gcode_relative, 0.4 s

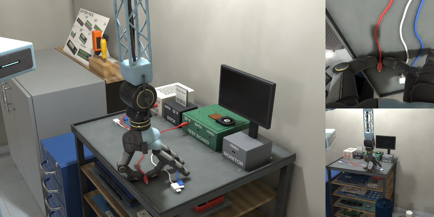R 462 343 3, 4 3 -100, 73 68 5, 13, tips 0 -19 157, 30 125 157, 0 18 160, -30 125 156. Base. Camera 1010 -476 676, -46 79 -41, 86 51 0

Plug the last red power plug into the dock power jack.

G91 G1 X-1.3 Y3.0 Z-0.5 A0.0 B0.0 C0.0 S2.2
M100 (thumb) 0.0 5.2 -0.1
M100 (middle) 0.0 -6.6 0.0
